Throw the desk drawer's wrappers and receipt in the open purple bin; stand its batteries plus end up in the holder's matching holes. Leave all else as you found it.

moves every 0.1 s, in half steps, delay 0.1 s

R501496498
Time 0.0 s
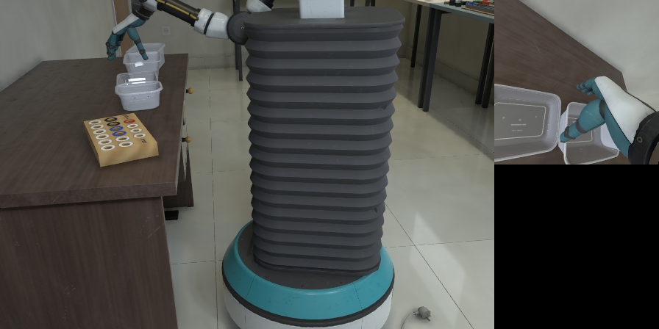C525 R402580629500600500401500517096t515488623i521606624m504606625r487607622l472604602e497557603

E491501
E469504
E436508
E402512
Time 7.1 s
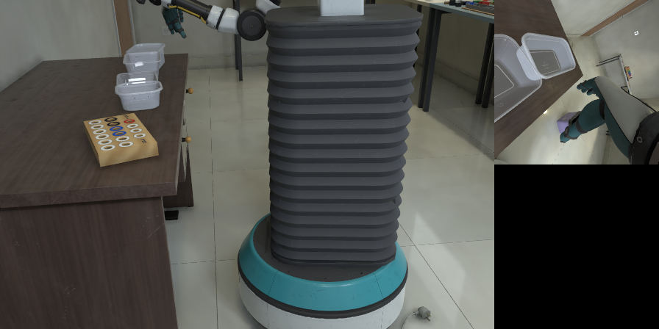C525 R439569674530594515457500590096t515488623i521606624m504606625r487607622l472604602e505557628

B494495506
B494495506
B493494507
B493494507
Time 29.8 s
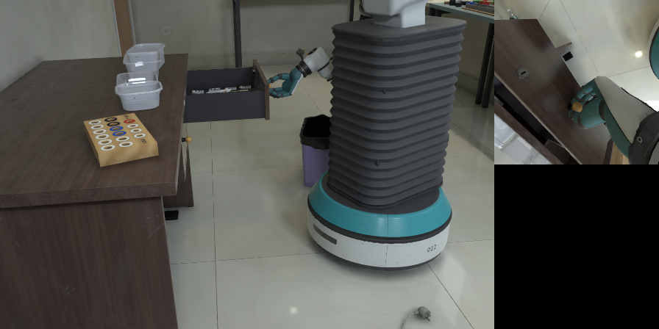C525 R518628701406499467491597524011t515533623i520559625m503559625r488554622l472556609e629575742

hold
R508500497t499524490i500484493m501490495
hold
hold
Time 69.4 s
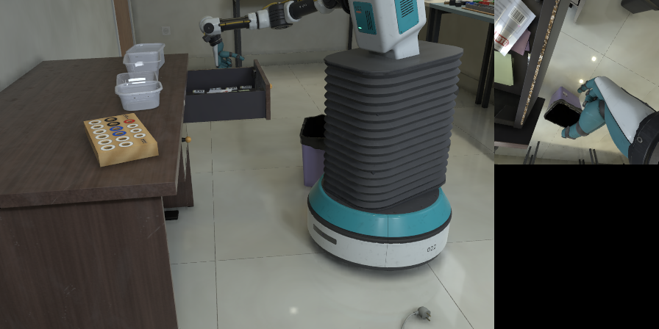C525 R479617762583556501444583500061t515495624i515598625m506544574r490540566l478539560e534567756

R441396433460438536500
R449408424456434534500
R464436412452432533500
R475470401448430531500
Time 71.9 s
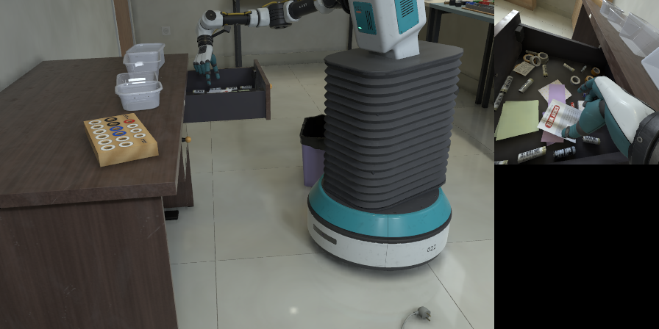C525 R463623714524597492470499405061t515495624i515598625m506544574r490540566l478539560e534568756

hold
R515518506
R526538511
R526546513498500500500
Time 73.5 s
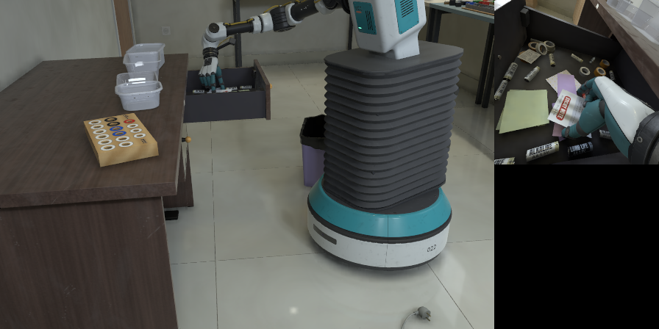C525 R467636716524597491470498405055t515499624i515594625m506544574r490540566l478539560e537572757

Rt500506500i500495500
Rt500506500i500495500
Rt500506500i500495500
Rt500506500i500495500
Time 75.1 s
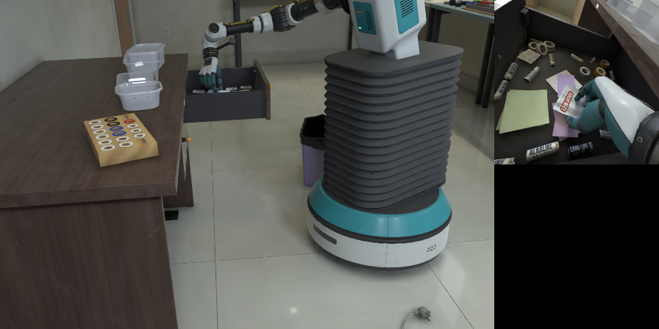C525 R467635716524597491470498405022t515520624i515570625m506544574r490540566l478539560e537572757

Rt500504500i500495500
Rt500504500i500495500
Rt500504500i500495500
Rt500504500i500495500
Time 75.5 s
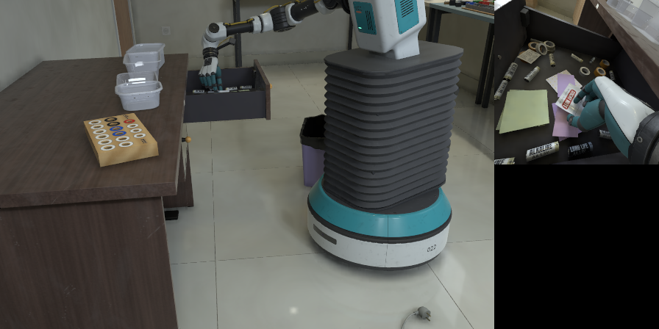C525 R467636716524597491470498405014t515525624i515564626m506544574r490540566l478539560e537572757

Rt500504500i500495500
Rt500504500i501494500
Rt500504500i501494500
Rt500505500i501494500
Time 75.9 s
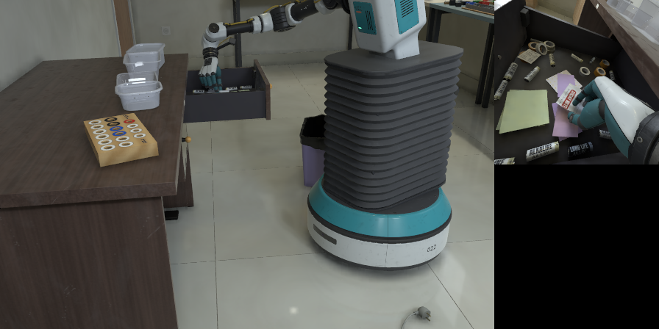C525 R467636716524597491470498405006t515529624i516557626m506544574r490540566l478539560e537572757

Rt500505500i501494500
Rt500505500i501494499
Rt500505500i501494498
Rt500505500i501495499
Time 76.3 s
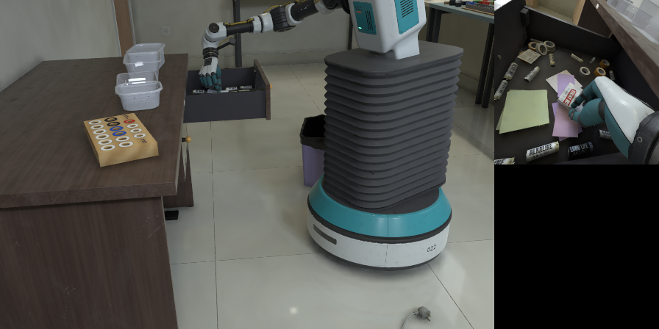C525 R467636716524597491470498405000t515536625i517549625m506544574r490540566l478539560e537572757

Rt500505500i500498500
Rt500506500
Rt500507499i500497499
Rt500508499
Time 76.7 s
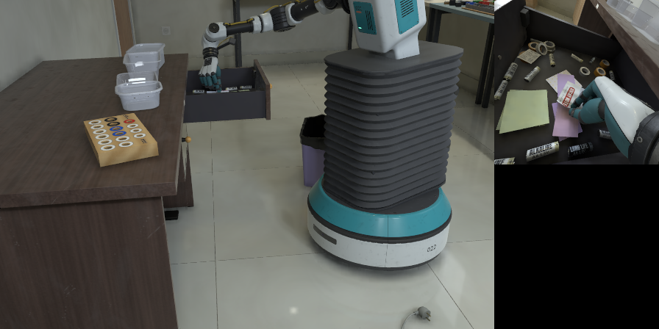C525 R467635716524597491470498405000t515538625i517550625m506544574r490540566l478539560e537572757

Rt500507498i501495498l501500499
Rt501510497i502491497m500500498r500500498l501500497
Rt501511496i502490496m500500497r500500497
Ri501490496m500500497r500500497l500500497
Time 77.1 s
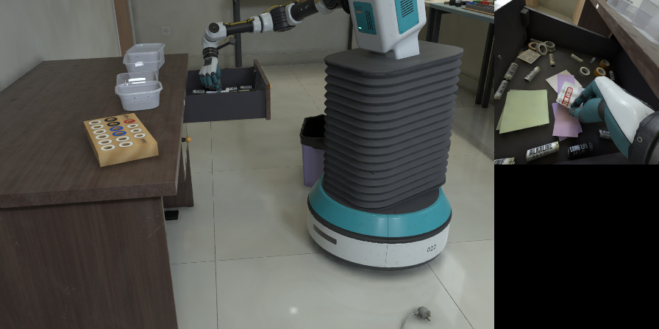C525 R467635716524597491470498405000t515538625i518550625m506544572r490540564l479539558e537572757

Rt501512496m500500497r500500497l500500497
Ri501488496m500500497r500500497
Rm500500497r500500497l501501498
Rt502512496m500500497r500500497l501501498
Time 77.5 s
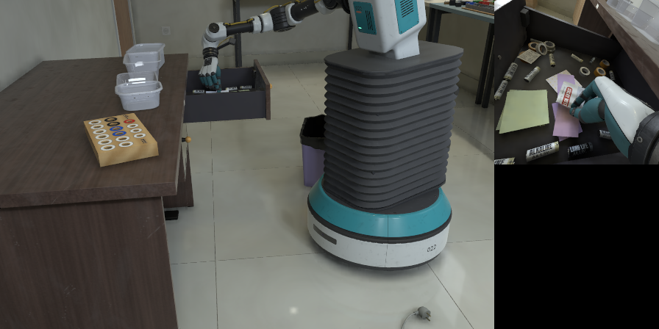C525 R467635716524597491470498405000t514538625i517549625m506544568r490540560l479540555e537572757

Rt502513496i502489496m500500497l500501498
Rm500500497r500501498l500500498
Rt502514496i502488496m500500497l500501498
Rm500501498r499501499
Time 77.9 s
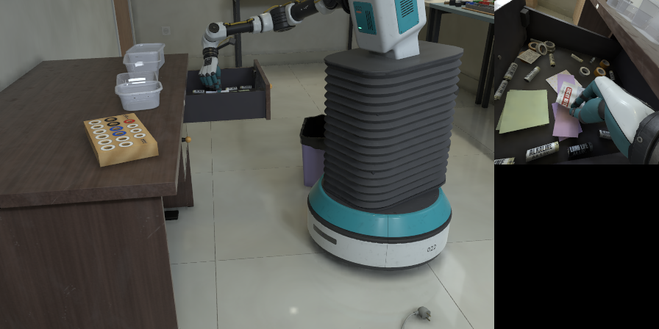C525 R467635716524597491470498405000t514539625i517550625m506545563r490541557l479541551e537572757

Rm500501498r499501499l500501499
hold
Ri503486495r500501499
Rt502514495r500501499
Rr500502499
hold
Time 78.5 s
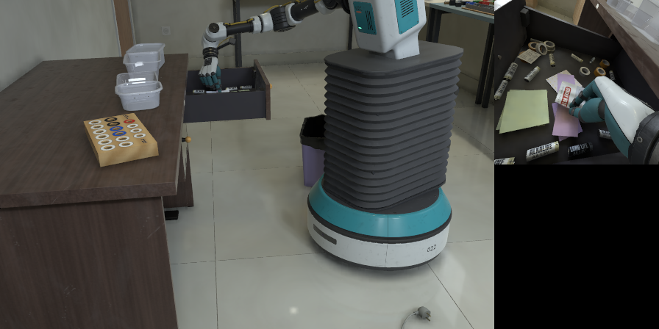C525 R467636716524597491470498405000t517538625i523548625m506545563r490543556l478542551e537572757

Rt498511497i496492497
Rt498509497i495494497m500500502r500499501l500500501
Ri497493497r500499502l500499502
Rt501510497m500499503r500499502
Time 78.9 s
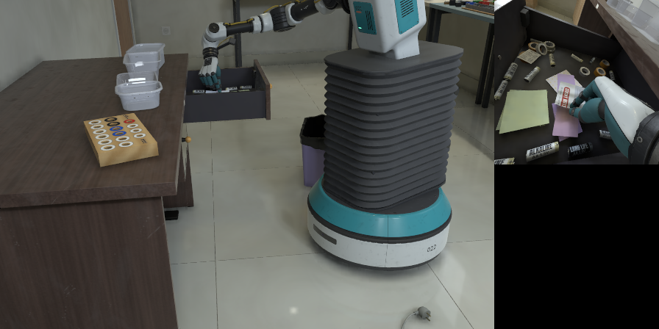C525 R467635716524597491470498405000t513538625i517548624m506545564r490542557l478541552e537572757

Rt502511497
Ri501492497m500500501
hold
Rt503513497i502491497m500500499
R502490500t503513496r500500499l501501499
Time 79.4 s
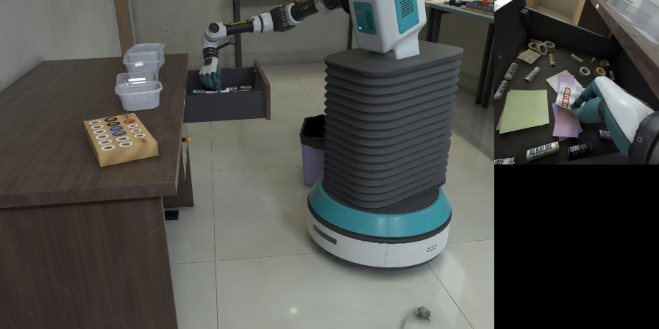C525 R467635716524597491470498405000t513538625i517548625m506544566r490542558l478541553e537572757

R502482500t503514496i502489496m500500498r500501498
R504470499t502512496i500490496m500501498l500501499
R504462499t502509497i500493497m500501500r499500500
R504454499m500500502r500499501l500499501
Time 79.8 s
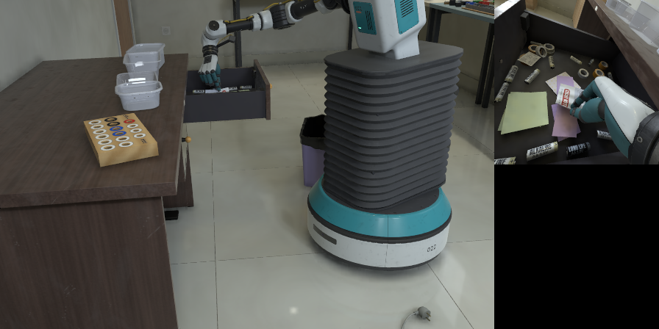C525 R467631716524597491470498405000t513538625i517548625m506545564r490543557l478542552e537567758

R504454499r500499502l501499502
R504466499m500499502
hold
Rr500500501
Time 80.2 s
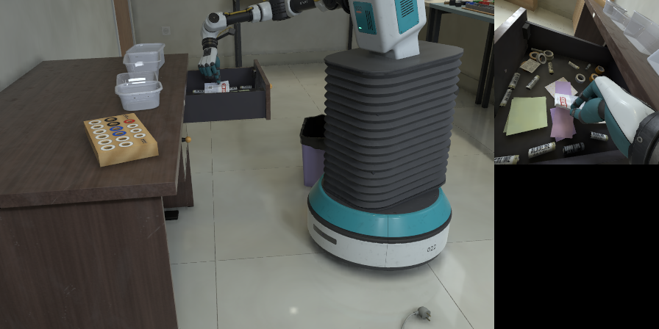C525 R467626716524597491470498405000t513537625i518548624m506544567r490542559l479541554e536561760

hold
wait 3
R503472506502494498500
R500444512504490497500
R497410523508484497500
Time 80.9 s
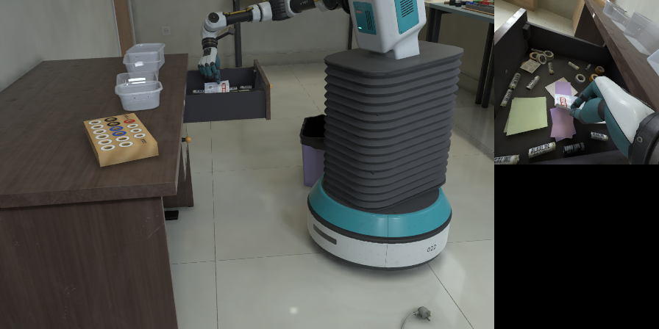C525 R467623717525596492472499404000t513537625i518548624m506544567r490542559l479541554e535560760

R498396533510484497500
R501410534506488497500
R504440532t503511497i501493497
R505470522t503513497i501492497m500500499r500500499
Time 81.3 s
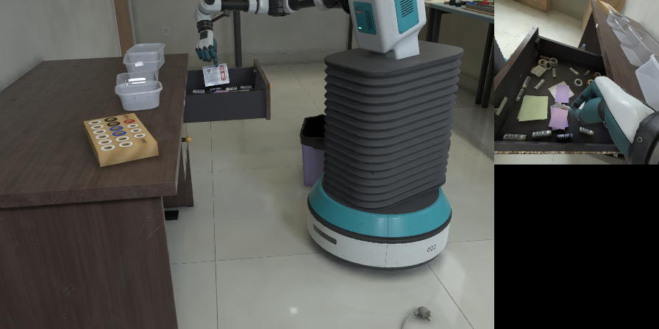C525 R466605724527596498481503402000t513537625i518548624m506544567r490542559l479541554e533555759

R505486509t503510498i501494498
Rt503510497
Rm500500501
R506496499502500500500
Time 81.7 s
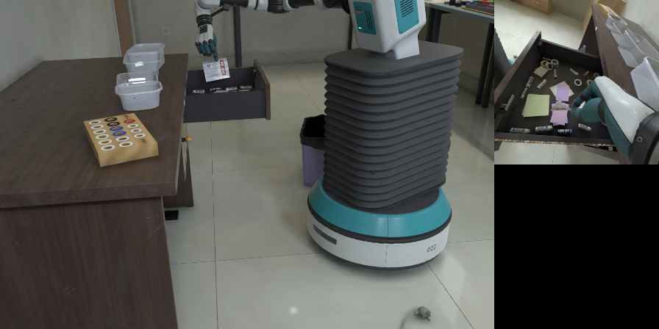C525 R466604725528596498481503402000t513538625i518549625m506544566r490542559l479541554e533554759

Rr500500501
hold
hold
hold
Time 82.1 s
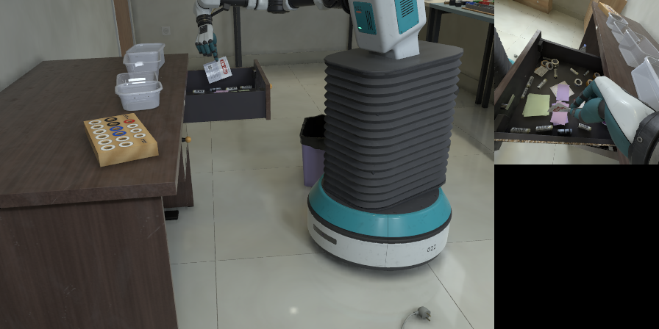C525 R466604725528596499481504402000t513538625i518549625m506544567r490542560l479541554e533554759

hold
hold
hold
hold
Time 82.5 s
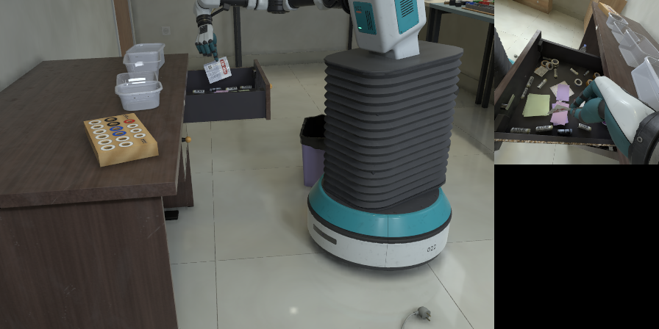C525 R466604725528596499481504402000t513538625i518548625m506544567r490542560l479541554e533554759

hold
R506472499
R506446501
R508422511504500499500
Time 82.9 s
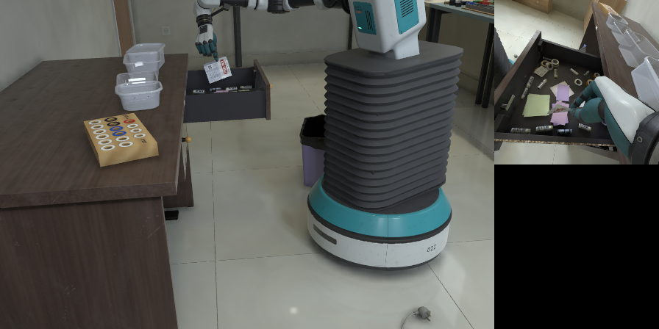C525 R466600725528596499481504402000t513538625i518549625m506544567r490542560l479541554e533551760

R511422525510498499500
R515440550522498497500
R520466574533498493500i501492497
R526496587541498488500t503511497i501491497m500500499r500500499
